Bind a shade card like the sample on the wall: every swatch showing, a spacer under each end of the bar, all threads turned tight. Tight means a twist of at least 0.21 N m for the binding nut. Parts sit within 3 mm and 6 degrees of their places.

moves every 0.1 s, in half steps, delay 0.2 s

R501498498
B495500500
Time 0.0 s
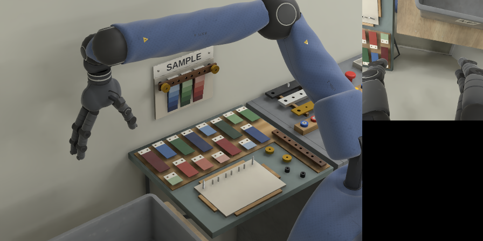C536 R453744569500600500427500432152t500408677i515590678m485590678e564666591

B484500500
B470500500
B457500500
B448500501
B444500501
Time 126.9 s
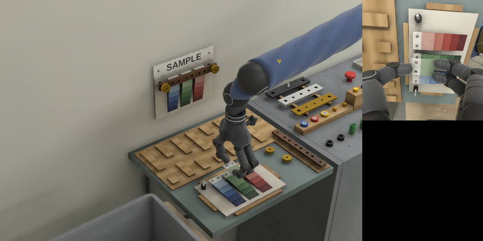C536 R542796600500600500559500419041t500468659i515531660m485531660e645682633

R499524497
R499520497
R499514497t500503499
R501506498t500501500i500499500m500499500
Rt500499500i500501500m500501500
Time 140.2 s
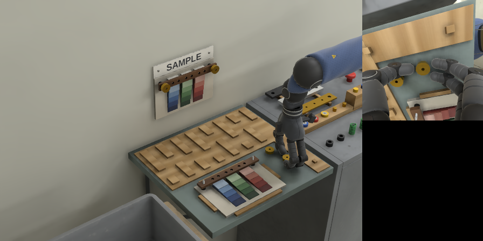C536 R588808625500600500532500405033t500471658i515527660m485527660e692696647

Rt500506500i500490500m500490500
Ri500495500m500495500
Rt500503500i500495500m500495500
R501498498t500498500i500499500m500499500
Rt500501499i500497499m500497499
R499498497t500504497i500495497m500495498
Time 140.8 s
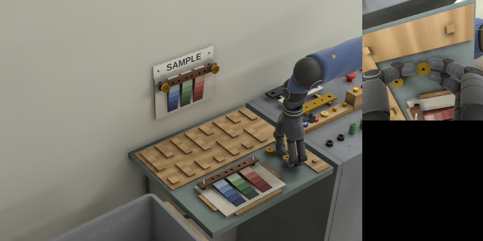C536 R588808625500600500532500405021t500477659i515520660m485520660e692696647

Rt500506497i500494497m500494497
R499498497
Rt500507498i500493498m500494498
Rt500507497
Rt500508497i500493498m500494498
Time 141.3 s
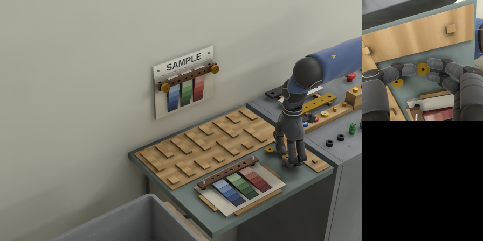C536 R588808625500600500532500405018t500477657i515518659m485517659e692697647

Rt500508497i500492497m500493498
Rt500509497
R499494497
R499490497
R499486497
R501484498500498500500e508494493
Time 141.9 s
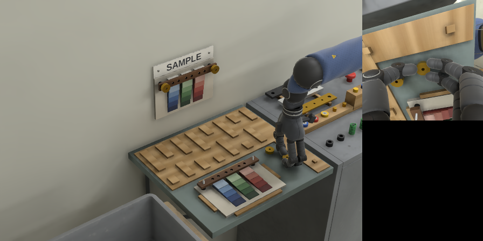C536 R588808625500600500532500405016t500478658i515517660m485516660e692696647

R502480496500492500500
R500474496500480500500
R497470496500460500500
R497468496500444500500t500507496i500493497m500494497e505484489
R496464496500432500500e504478484
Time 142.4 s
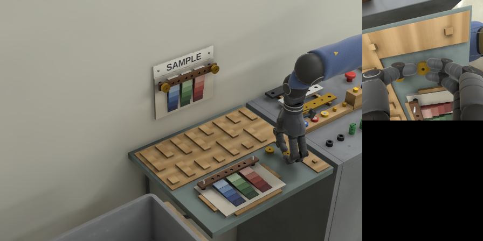C536 R588803625500600500543500410016t500478659i515517660m485517660e694693644

R489462495500424500500e497478483
R479468492500418500500e487480487
R469474491502412501500t500508496e478480487
R463482488502408501500e469480487
R462490486500406500500e465482489
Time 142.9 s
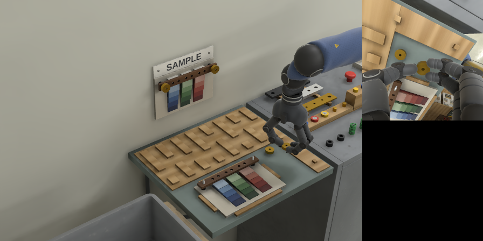C536 R585795624500600500588500452017t500478658i515517660m485516660e693688640

R462496486500406500500e464484491
R462500487500404500500e467488495
R463498488499404502500e466488492
R463498488499404502500e468486488
R468498488501406503500e470486487
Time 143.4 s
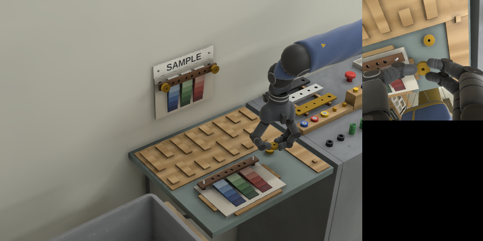C536 R575793622500600500592500539016t500478658i515517660m485516660e682682637

R470498489501410503500e472488488
R473496491500414500500e475500501
R478498491500418500500e478520518
R481498493499426502500
R485498495499434502500
